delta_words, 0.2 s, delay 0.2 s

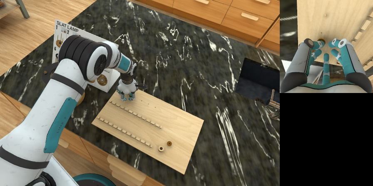R -10 919 588, 1 100 0, -91 1 -43, 31, tips 0 -23 147, 22 -7 146, 14 19 147, -14 19 147, -22 -7 146. Base. Camera 954, 6 83 55, 100 -7 0

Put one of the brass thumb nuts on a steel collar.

R right 21 up 20 away 10 cw 1 tipleft 1 open 1t500499500i500500500m500501500r500500500l499500500 B500500500
